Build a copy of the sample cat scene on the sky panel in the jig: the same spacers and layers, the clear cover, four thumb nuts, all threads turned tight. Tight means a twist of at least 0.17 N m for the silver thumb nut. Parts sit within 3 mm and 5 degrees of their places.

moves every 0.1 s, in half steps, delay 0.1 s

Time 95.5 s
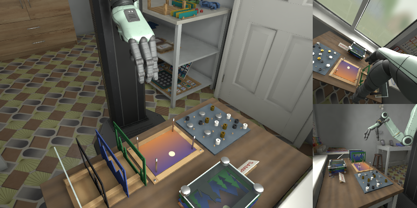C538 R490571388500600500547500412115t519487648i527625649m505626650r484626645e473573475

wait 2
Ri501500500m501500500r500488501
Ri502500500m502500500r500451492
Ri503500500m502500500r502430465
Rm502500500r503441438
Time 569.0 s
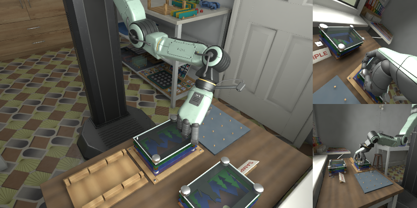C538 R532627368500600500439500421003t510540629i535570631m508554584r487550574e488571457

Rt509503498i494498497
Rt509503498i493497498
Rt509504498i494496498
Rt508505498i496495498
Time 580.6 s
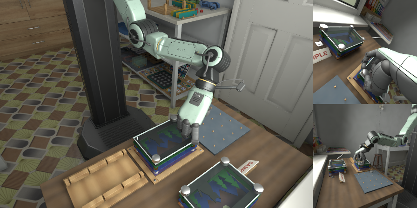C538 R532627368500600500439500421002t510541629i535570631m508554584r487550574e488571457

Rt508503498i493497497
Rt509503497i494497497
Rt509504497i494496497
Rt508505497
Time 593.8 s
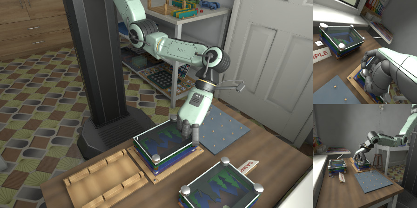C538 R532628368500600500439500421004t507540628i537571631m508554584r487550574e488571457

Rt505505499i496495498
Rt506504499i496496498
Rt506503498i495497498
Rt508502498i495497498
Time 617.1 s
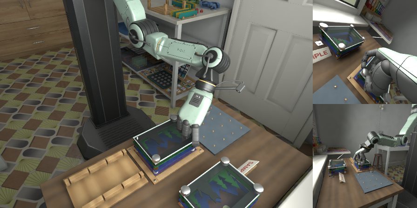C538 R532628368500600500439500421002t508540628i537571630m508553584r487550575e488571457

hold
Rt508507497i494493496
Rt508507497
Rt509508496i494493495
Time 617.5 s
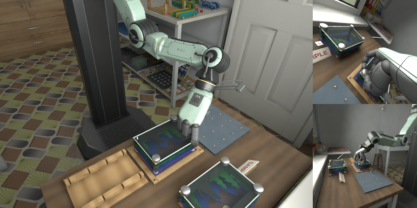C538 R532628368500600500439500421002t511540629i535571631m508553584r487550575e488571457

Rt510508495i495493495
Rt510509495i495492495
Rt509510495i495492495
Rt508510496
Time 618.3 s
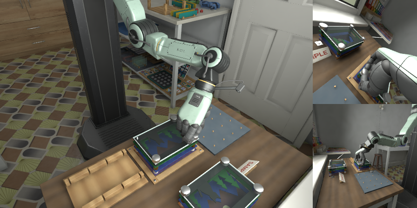C538 R532628368500600500439500421010t522535629i524576631m508553584r487550575e487571457

Rt493500500i507501500
Rt488502500i511497500
Rt487504500i512495500
Rt492505500i507494500
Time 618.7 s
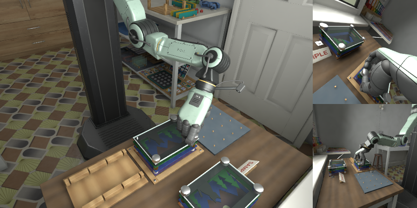C538 R532628368500600500439500421012t515535628i531578630m508553584r487550575e488571457

Rt499507500i500492499
Rt506510498i495490497
Rt508511497i494489496
Rt508508498i495492497
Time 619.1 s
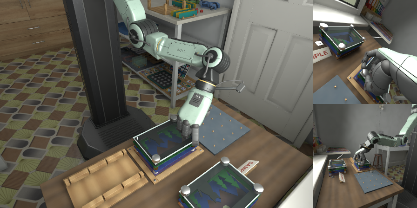C538 R532628368500600500439500421001t509541628i536570630m508553584r487550575e488571457

Rt509507497i495493496
Ri494493496
Rt510507496
Rt510508495i494493495
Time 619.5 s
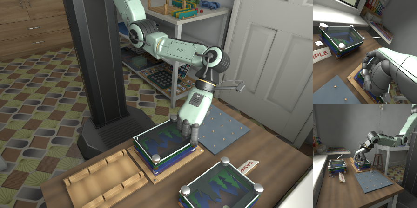C538 R532628368500600500439500421003t512540629i534571631m508553584r487550575e488571457

Rt510509495
Rt509510495i495492495
Rt508510495
Rt507510495i498491496
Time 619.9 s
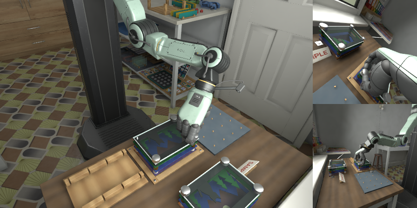C538 R532628368500600500439500421007t519537629i527574631m508553584r487550575e488571457

Rt502499500i498502500
Rt501498500i499505500
Rt500497499i501505500
Rt495499499i505502500
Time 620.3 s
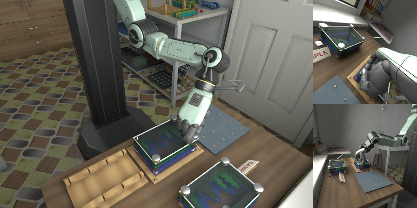C538 R532628368500600500439500421010t522535629i523577631m508553584r487550575e487571457

Rt490501500i510498500
Rt486503500i512495500
Rt489504500i509494499
Rt496506499i503493499
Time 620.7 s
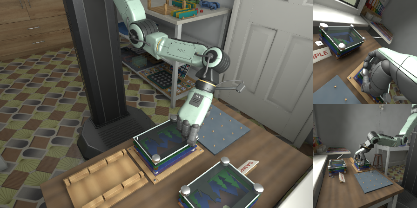C538 R532628368500600500439500421010t512535628i534577631m508553584r487550575e488571457

Rt504510498i497491497
Rt508512497i494489496
Rt509508498
Ri495493497
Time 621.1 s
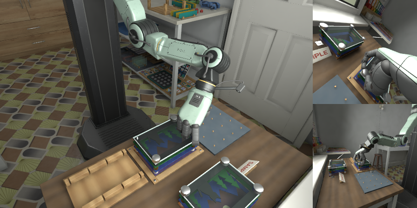C538 R532628368500600500439500421000t509542628i536570630m508553584r487550575e488571457

Rt509507497i494493496
Rt510507497
Rt510507496i494493495
Rt510508495i494493495
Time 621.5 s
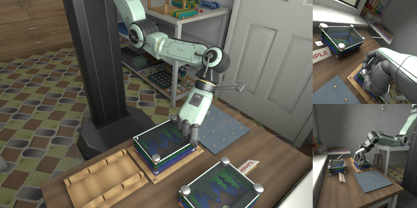C538 R532628368500600500439500421003t512540629i533571631m508553584r487550575e488571457

Rt510509495i494492495
Rt510509496
Rt509510496i498491496
Rt505499500i498501500
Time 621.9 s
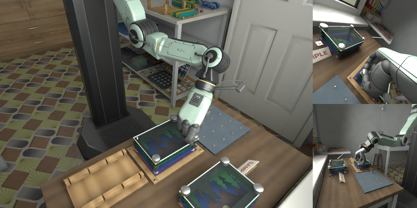C538 R532628368500600500439500421007t518538629i526574631m508553584r487550575e488571457

Rt504498500i499504500
Rt503497499i500505499
Rt499498499i503503499
Rt492500500i508500500
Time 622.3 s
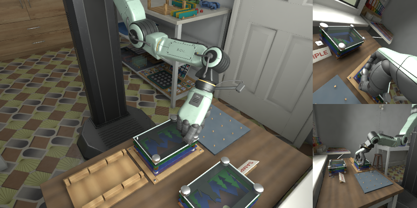C538 R532628368500600500439500421011t522535629i524578631m508553584r487550575e487571457

Rt487502500i511496500
Rt487504500i511494500
Rt493505500i505494500
Rt501508499i499492499
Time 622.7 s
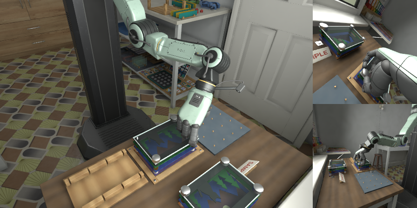C538 R532628368500600500439500421009t510536628i536576630m508553584r487550575e488571457

Rt507511498i494490497
Rt508511497i494490496
Rt508508498i495493497
Rt509507497i495493496
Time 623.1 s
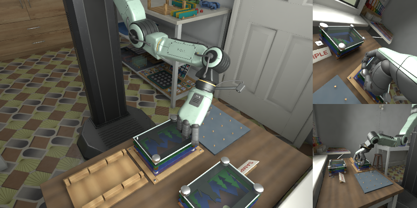C538 R532628368500600500439500421001t509541629i535570630m508553584r487550575e488571457

Rt510507496
Rt511507496i495493495
Rt511508496i494493495
Rt511508496i494493495
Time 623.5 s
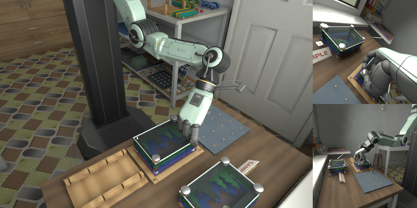C538 R532628368500600500439500421003t512540629i533571631m508553584r487550575e488571457

Rt511509496i495492495
Rt509510495i496491495
Rt506510495i498491495
Rt501498499i498503499
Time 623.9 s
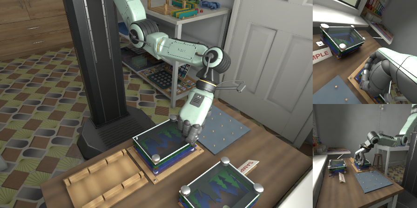C538 R533628368500600500439500421007t522537629i525574631m508553584r487550575e488571457

Rt500497499i500505499
Rt497497500i501505500
Rt493499500i506502500
Rt488501500i511498500
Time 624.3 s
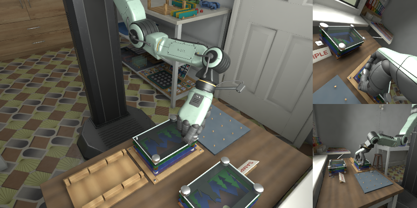C538 R532628368500600500439500421012t523535628i524578630m508553584r487550575e488571457

Rt486503500i512495500
Rt490505500i508494500
Rt498507500i501493499
Rt505510498i496491497
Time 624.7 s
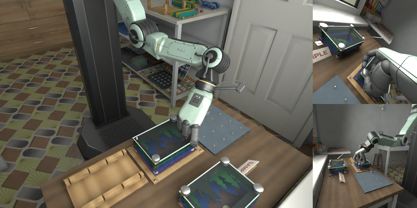C538 R532628368500600500439500421007t508537628i537574630m508553584r487550575e488571457

Rt509512497i494489496
Rt509508498i495493497
hold
Rt509507497i494493496
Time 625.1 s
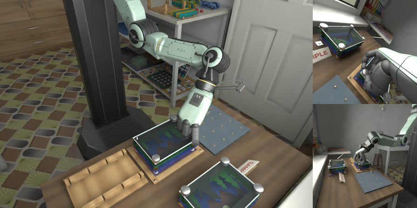C538 R532628368500600500439500421001t510541629i536570630m508553584r487550575e488571457

Rt510507496
Rt511508495i494493495
Rt511508495i495493495
Rt510509495i494492495
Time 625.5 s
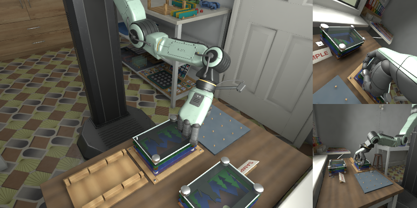C538 R533628368500600500439500421005t514538629i532572631m508553584r487550575e488571457

R496502501t509510496
Ri497491495
Rt502498500i498502499
Rt502497500i499505499
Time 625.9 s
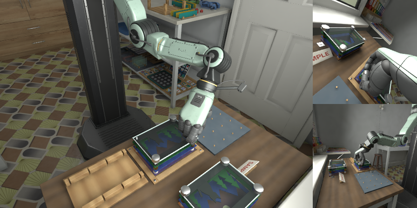C538 R533628367501600500439500421006t521538628i525574631m508553584r487550575e488571456

Rt501496500i500506500
Rt496498500i503505501
Rt490500500i509500500
Rt486503500i512496500
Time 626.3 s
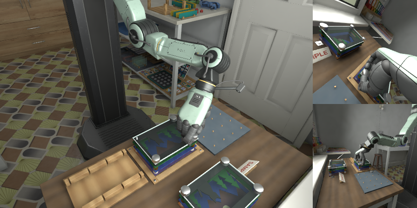C538 R532628368500600500439500421013t522534628i525579631m508553584r487550575e488571457

Rt488504500i511494500
Rt495506500i504493500
Rt503509499i498491498
Rt507512497i493489496
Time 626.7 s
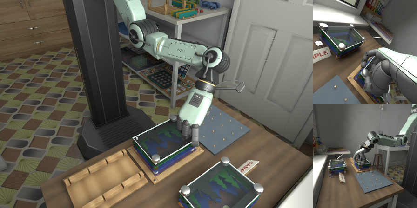C538 R532628368500600500439500421006t507538628i538573631m508553584r487550575e488571457

Rt509509497
hold
Rt509507497i495493496
Rt509507497i494494496
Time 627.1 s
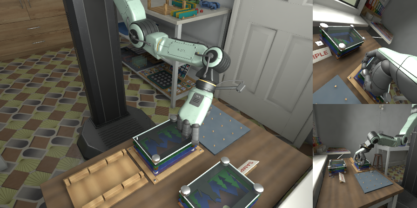C538 R532628368500600500439500421001t510541629i535569630m508553584r487550575e488571457

Rt510508496
Rt511508496i495494495
Rt510509495i495493495
Rt508509496i495493495
